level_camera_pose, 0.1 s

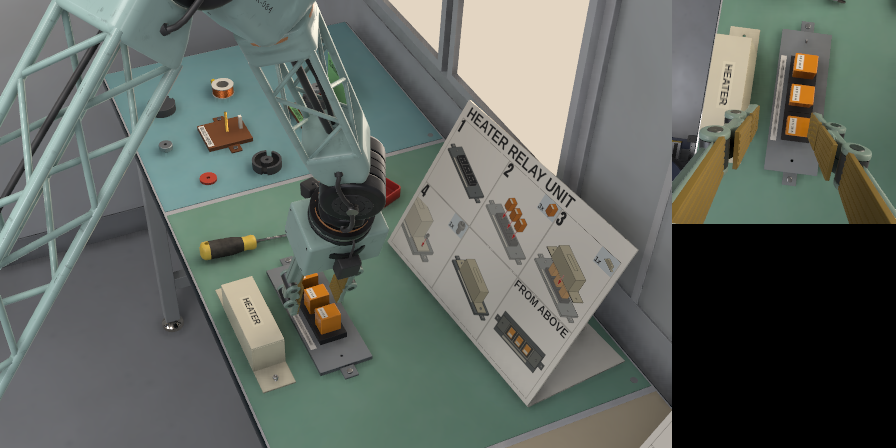R -34 1097 1066, -16 94 31, 92 3 39, 64. Base. Camera 1206, 0 67 75, 100 0 0
R491774517484594531592503539064 B500500500

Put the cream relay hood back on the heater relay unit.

R483775517485597519592506539069
